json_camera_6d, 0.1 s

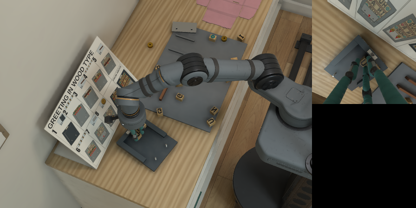R -76 116 1762, 7 47 88, -79 -52 33, 27. Base. Camera 1644, -6 -47 -88
{"arm": {"position": [-0.076, 0.116, 1.762], "rotation": [-0.611, 0.716, -0.337, -0.789, -0.516, 0.334], "gripper": 0.027}, "base": [0.000, 0.000, 0.000]}

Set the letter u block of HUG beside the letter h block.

{"arm": {"position": [-0.076, 0.116, 1.762], "rotation": [-0.611, 0.716, -0.337, -0.789, -0.516, 0.334], "gripper": 0.042}, "base": [0.000, 0.000, 0.000]}
